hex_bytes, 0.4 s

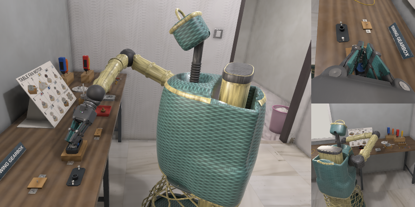R -320 515 796, -28 65 -71, -93 -1 36, 11. Base. Camera 1397, 2 38 92, 100 -6 0

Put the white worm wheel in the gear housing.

7F87F77FD803807803BBC800800800
